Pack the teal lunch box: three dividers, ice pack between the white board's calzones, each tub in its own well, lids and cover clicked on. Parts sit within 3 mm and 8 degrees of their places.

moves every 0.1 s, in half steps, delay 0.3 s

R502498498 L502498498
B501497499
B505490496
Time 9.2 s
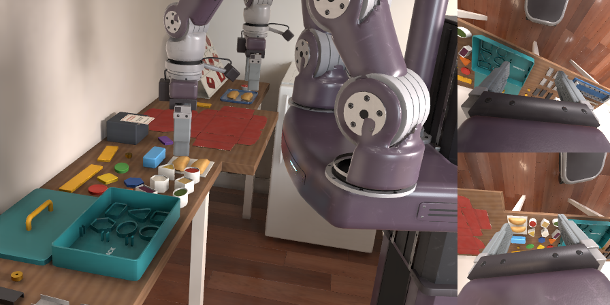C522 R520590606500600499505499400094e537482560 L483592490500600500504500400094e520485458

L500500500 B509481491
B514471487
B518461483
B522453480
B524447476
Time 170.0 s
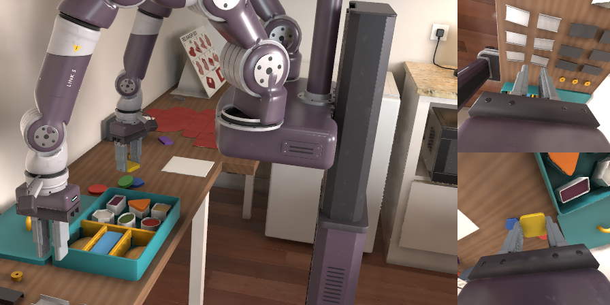C522 R443645578500600501454500411046e470523581 L430634454501600500402501521024e458514468

R569524421498482500500
R546534449498488500500
R525534475498492498500
R511524491
R504514498
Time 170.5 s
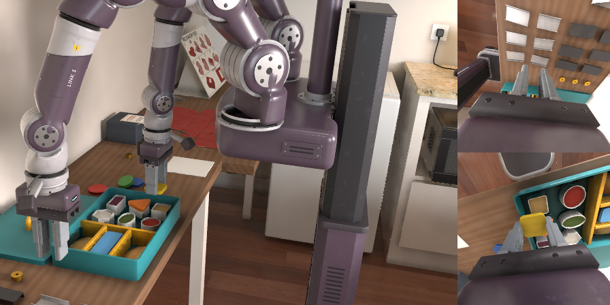C522 R464648553500600501475501403046e479523560 L430634454501600500402501521024e458514468

hold
hold
R502500500
hold
hold
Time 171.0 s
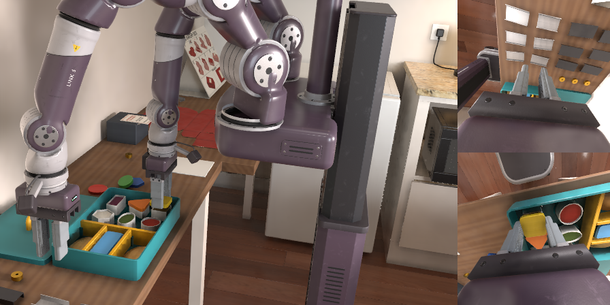C522 R467654549501600500479501402046e479528556 L429634454501600500402501521024e458514468

hold
R500502502498502502500
R500508504
R500514504
R502518502500500502500
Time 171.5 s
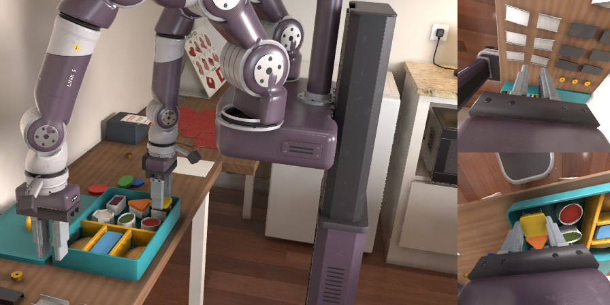C522 R467654549501600500479500402046e479528556 L430634454501600500402501521024e458514468

R502516500
R502512500
R502516500
R500520500
R500522502e504522500 Le498500500
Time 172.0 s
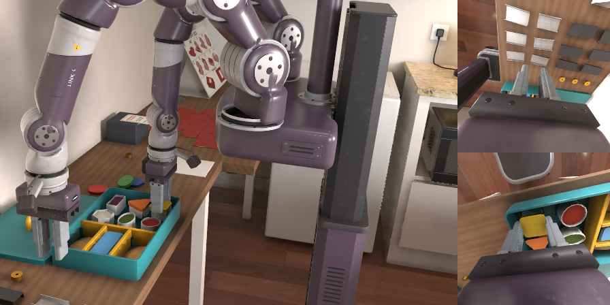C522 R467657550500600500478500403047e478531556 L430633454501600500402501521024e458514468

Re506522501
R502514502
R504508502e508510503 Le498500500
R504506502e506508503
Re502506500
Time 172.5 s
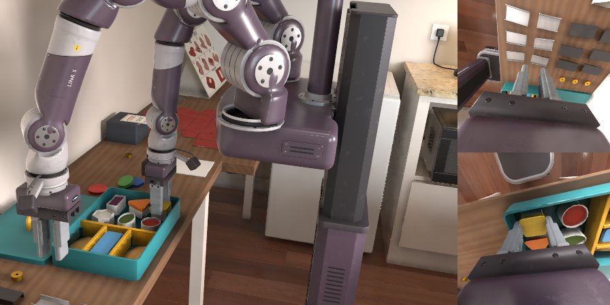C522 R466658549500600500478500403047e478532557 L430634454501600500402501521024e458514468

hold
hold
R504504502
R504502500
hold
R504502498
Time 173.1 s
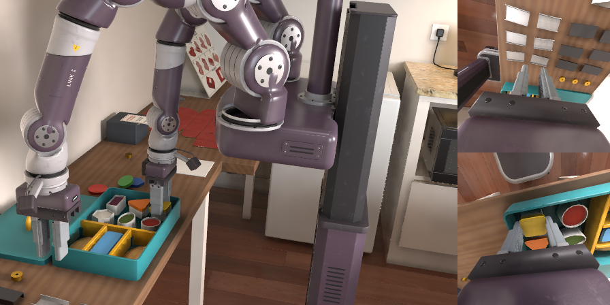C522 R466658549500600500478500403046e479532557 L430634454501600500402501521024e457514468

R506502499
R506502501
R506502505
R501502506
hold
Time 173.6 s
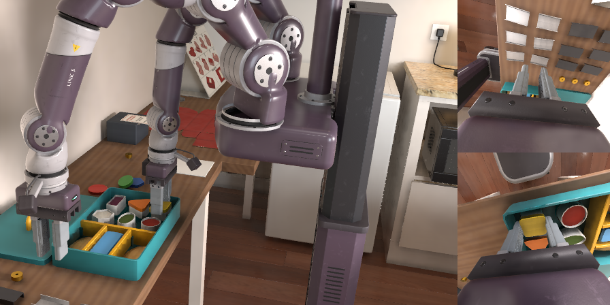C522 R467658549499600500478500402046e480532557 L430633454501600500402501521024e458513467

R500502504
R498502502
hold
R500502498
hold
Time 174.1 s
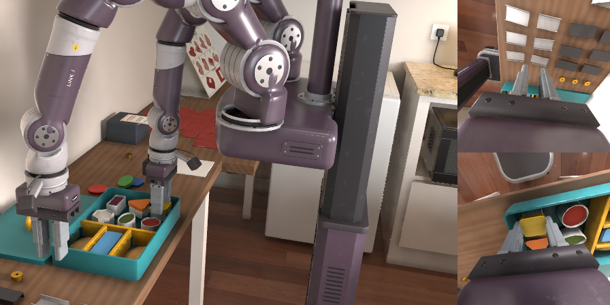C522 R467658550499600500478499402046e479532557 L430634454501600500402501521024e458513468

R502502496
R504502498
hold
hold
hold
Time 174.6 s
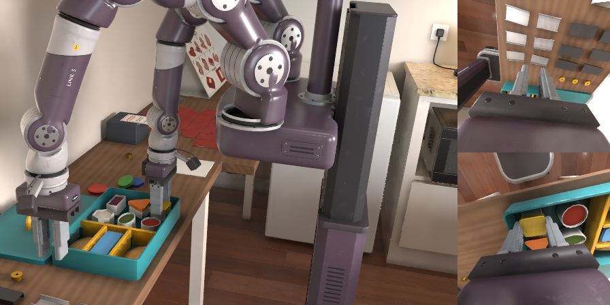C522 R467658549499600500478500403046e479532557 L430633454501600500402501521024e458514468

R502504500
R502508500
R502512500
R502516500
R502518500
R502498500
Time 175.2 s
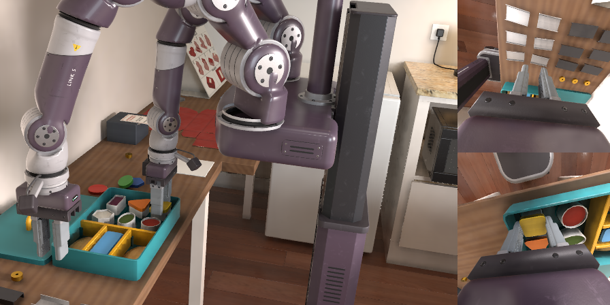C522 R467658549499600500478500403046e479532557 L430633454501600500402501521024e458513468

hold
hold
hold
R502498500
hold
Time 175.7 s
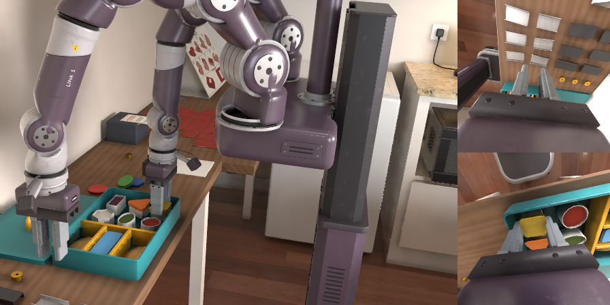C522 R467659549500600500478500402046e479532557 L429634454501600500402501521024e458514467

R502498500500500500511
hold
hold
hold
R502488502
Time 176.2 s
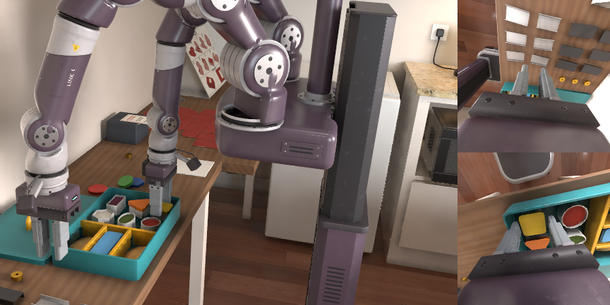C522 R467658549499600500478500402057e479532557 L430633454501600500402501521024e458513467

R502468502
R494448513500488498500
R480432536502468496500
R463440560505446494500
R451468579505428490500
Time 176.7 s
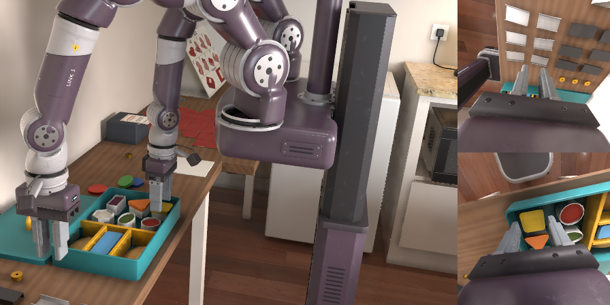C522 R466654549500600500479500402057e480530557 L430634454501600500402501521024e458513468

R446492587506416487500
R446504585504412486500
R449506581500412486500
R453506577498412486500
R453508577494412483500
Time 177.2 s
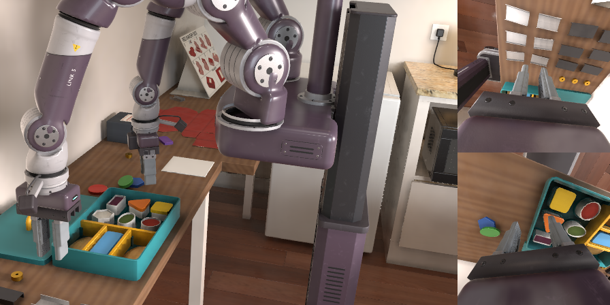C522 R455645566507600503536501407057e475521570 L429633454501600500402501521024e458513468

R451510581492414483500
R449514583490416483500
R449520583486420484500
R456530570487432487500
R470540549489448491500
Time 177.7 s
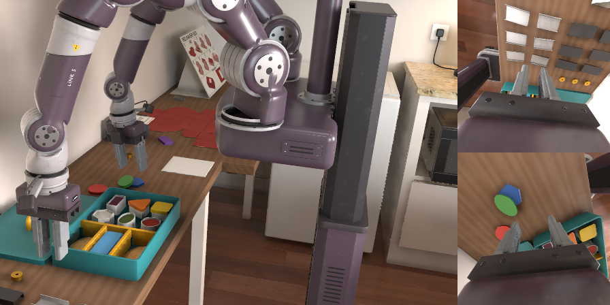C522 R442647586518598506590486459057e466528583 L430633454501600500402501521024e458513467

R485538529494468495500
R494526513498486500500
R500514504
hold
R502502502
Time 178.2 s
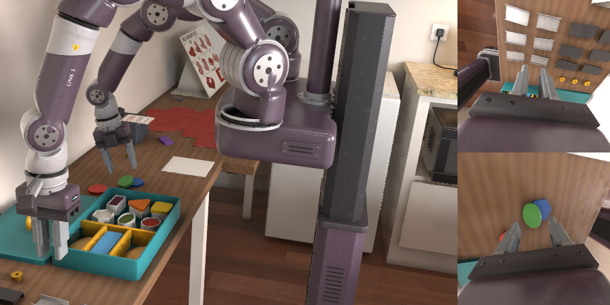C522 R434656599525597506597475506057e459542593 L429634454501600500402501521024e458513467

R502500502
hold
hold
R504508502500498500490
R506516503
R508524503
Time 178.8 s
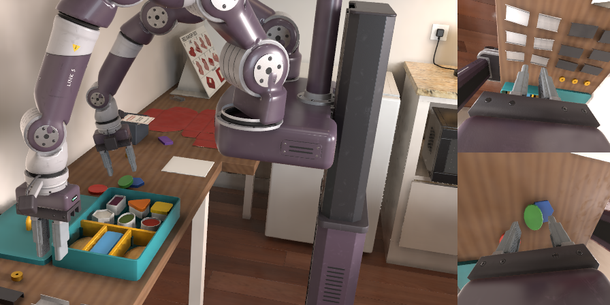C522 R434657599524597506597475507057e459544593 L430634454501600500402501521024e458513467

R508528503500498502500
R508526503
R508518503
R506510503500500500500
hold
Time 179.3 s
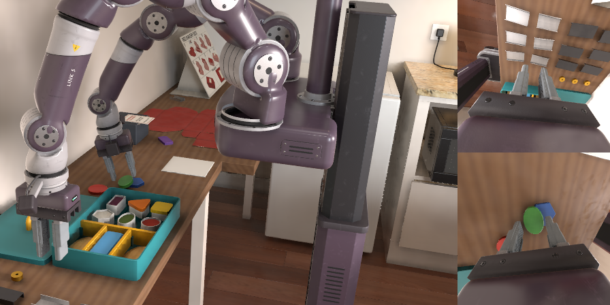C522 R435662599524597506597475508047e459548593 L430634454501600500402501521024e458513467

hold
R502500500
hold
hold
hold
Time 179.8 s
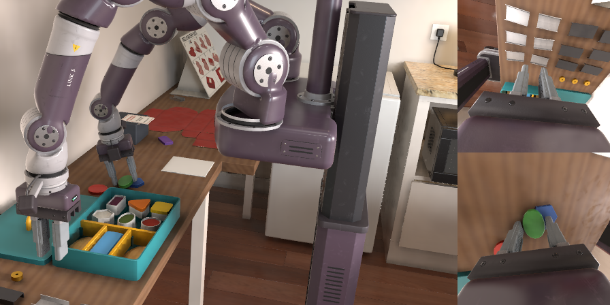C522 R435665600524597507597475508047e459550594 L430634454501600500402501521024e458513467

R502498502500500500460
R502498502500500500460
R502498500500500500460
R502498500500500500490
R502490500500500500490
R504474502500500500490
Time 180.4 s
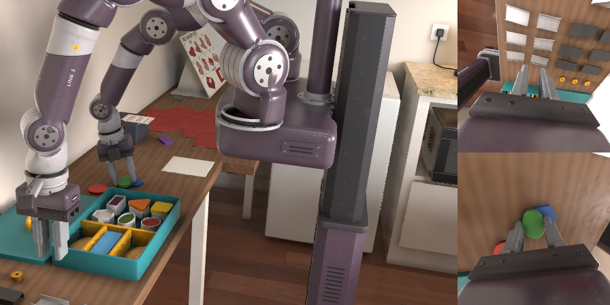C522 R435665600524597507596475508042e459551593 L430634454501600500402501521024e458513467

R504446500
R502414500
R507410475502504504500
R516430429503508508500
R522458392505512511500
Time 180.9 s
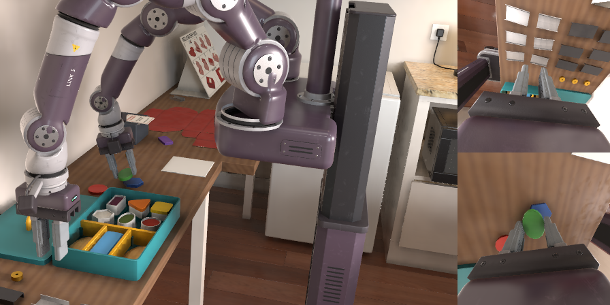C522 R435658600524597507597476508042e459545593 L429634454501600500402501521024e458513467

R524480376503514512500
R526494370500516516500
R526500370496518516500
R526500370494518515500
R526502370492518515500
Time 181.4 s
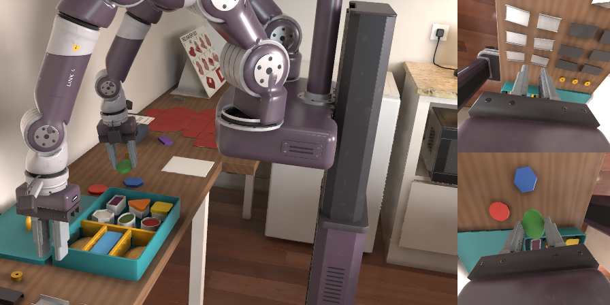C522 R439645577515598509599485499042e465528580 L430634454501600500402501521024e458513467

R528508372491518513500
R527516382491516509500
R522524408491510505500
R513532441492506503500
R507532473494504501500
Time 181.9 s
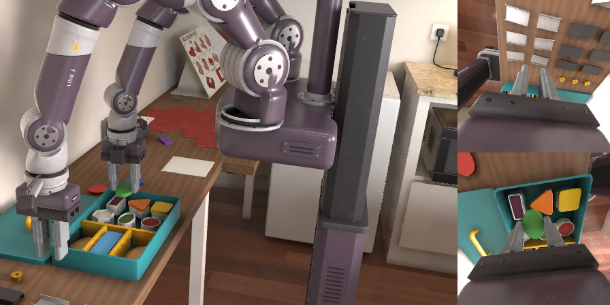C522 R446646544503600504599498483042e473527559 L430634454501600500402501521024e458513468

R505524490498502502500
R502514498
hold
R502502502
hold
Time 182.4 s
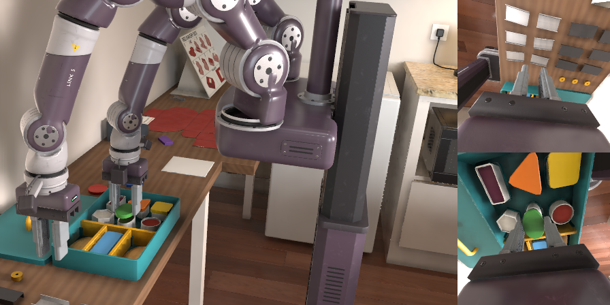C522 R448653533501600501598499479042e475533551 L429634454501600500402501521024e458513468

hold
hold
R504510500
R504520500500502500500
R504520500
R502512500
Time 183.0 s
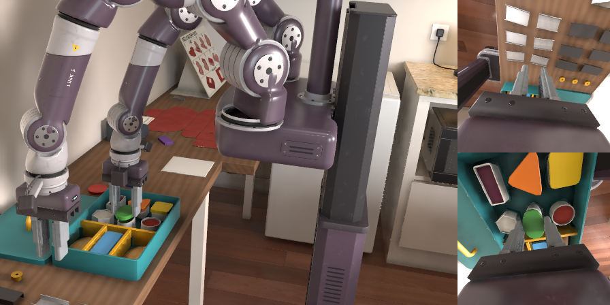C522 R448654533501600501598500479042e475534551 L430634454501600500402501521024e458513468

R502510500
R502510500
R502512500
R502512500
R502508500
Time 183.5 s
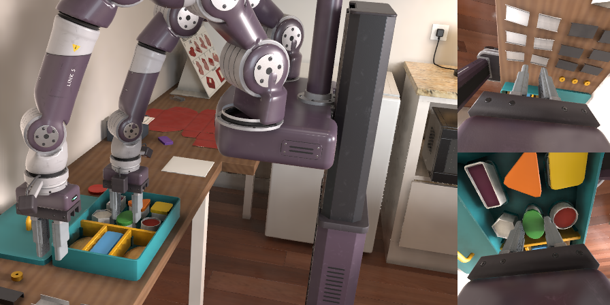C522 R448658533501600501598499478042e474538550 L430633454501600500402501521024e458513468

R502502500
hold
hold
hold
R502498502
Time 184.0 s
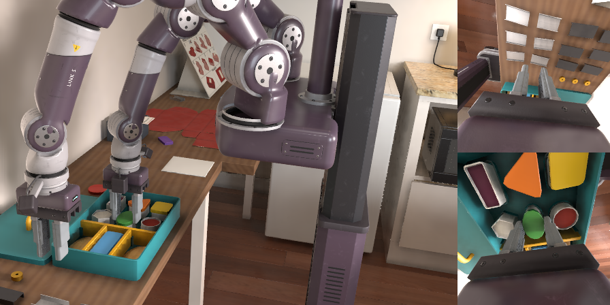C522 R448658533501600501598499478042e474538550 L430634454501600500402501521024e457514467

R502498502500500500500
hold
R502498500
R502498500500500500510
R502498500500500500507
hold
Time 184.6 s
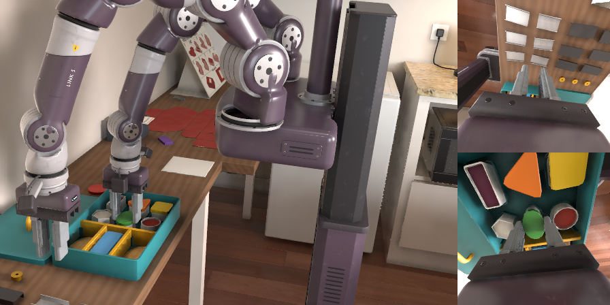C522 R448658533501600501598499478042e474538550 L429634454501600500402501521024e458513468

hold
R502492502
R502476502
R500458514498506502500
R499446548500524500500
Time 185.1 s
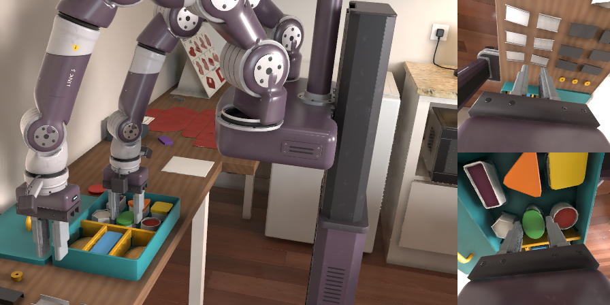C522 R448658533501600501598499478049e474538550 L430634454501600500402501521024e458513468

R495448586500544500500
R489470618500562500500
R487494637500576500500
R488506642502584500500
R489508640502586500500
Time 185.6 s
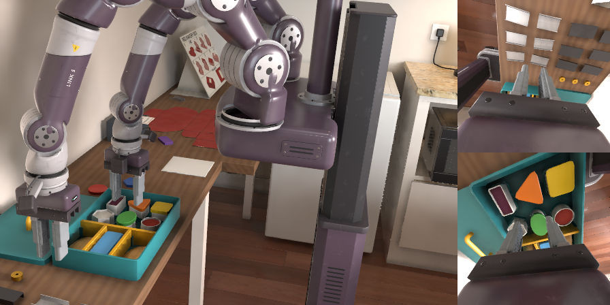C522 R447648542501600500593500462049e474528557 L430634454501600500402501521024e458513468

R489510640502586500500
R491514640502582500500
R491522634502574500500
R491528614502560500500
R495538578502542500500
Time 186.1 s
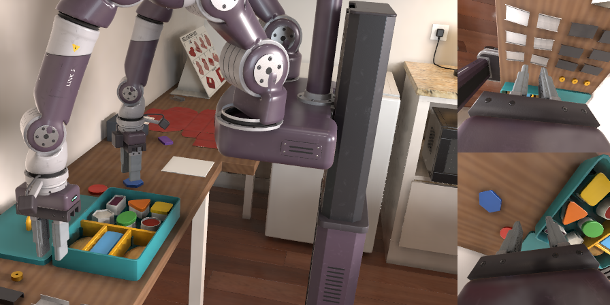C522 R443649577500600499544499410049e469526581 L429634454501600500402501521024e458513467

R497538542502524500500
R500528518502512500500
R501516506
R502508502
hold
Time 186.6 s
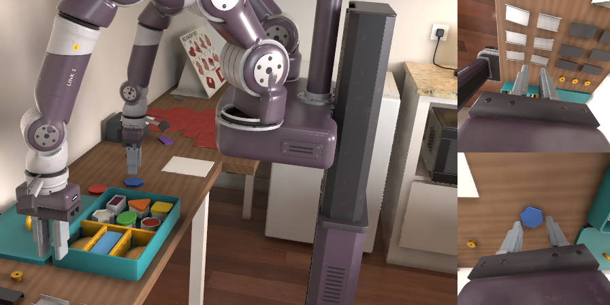C522 R441657601501600499498499400049e466534598 L430633454501600500402501521024e458513467

hold
hold
hold
R502500500500500500514
hold
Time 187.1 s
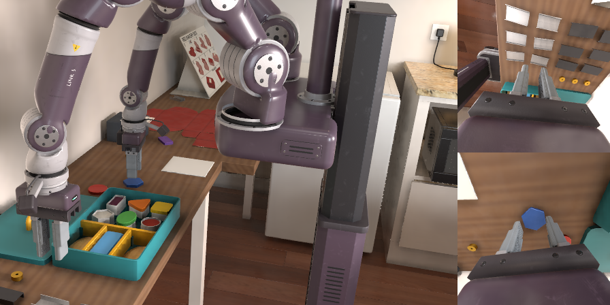C522 R441659602501600500497500400049e465536598 L430633454501600500402501521024e458513467

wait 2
R502500502
R502508502500496500500
R500516502
R498526502500496502500
R500530500
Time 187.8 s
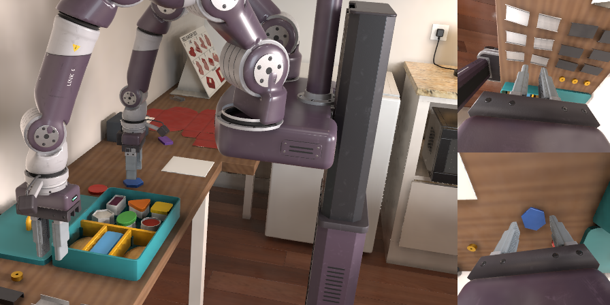C522 R441659602501600500497500400063e465536598 L430634454501600500402501521024e458513467

R502524500
R502516500
R502508502
hold
R502500500
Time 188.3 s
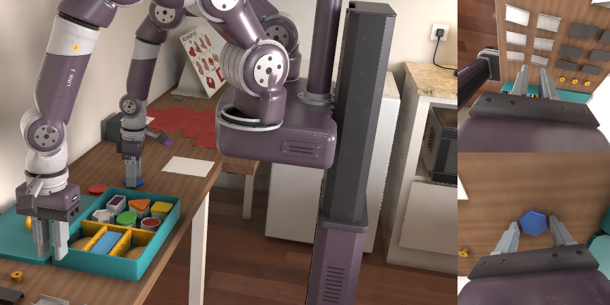C522 R441666602500600500499500400063e464542599 L429634454501600500402501521024e458513467

R502500500
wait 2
R502498500500500500460
R502498500500500500460
R502498500500500500460
R502500502500500500490
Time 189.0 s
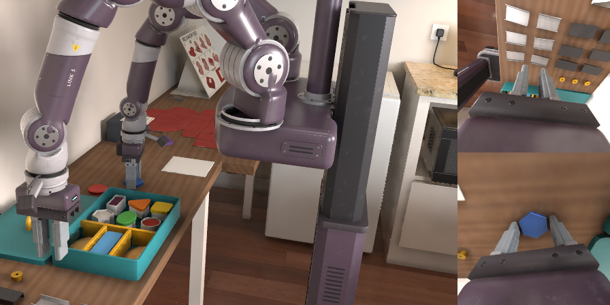C522 R441667602500600500499500400063e464543599 L430634454501600500402501521024e458513467

R502498502500500500490
R502484500500500500490
R502468500
R502436502
R502408498
R500408468498508498500
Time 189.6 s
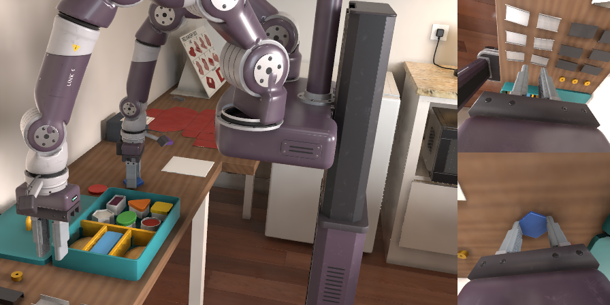C522 R441666602500600500499500400050e464543598 L430634454501600500402501521024e458513467

R496428427498520498500
R490456392500530498500
R486480376500536500500
R486496368498542500500
R486500368496544500500
